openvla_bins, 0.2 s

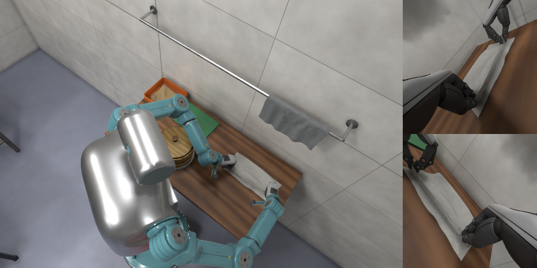R 335 299 1408, 0 38 92, 38 -85 35, 0, tips 14 40 124, 22 49 125, 4 51 125. L 145 174 1467, 7 45 89, -92 37 -11, 0, tips 14 -43 123, 23 -52 126, 4 -50 125. Base. Camera 1372, 6 -50 -87

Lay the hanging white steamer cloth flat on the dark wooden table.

128 128 128 128 128 128 26 128 124 129 127 133 128 128 131 128 128 128 128 128 128 128 27 128 132 128 127 125 127 128 125 128 128 128 128
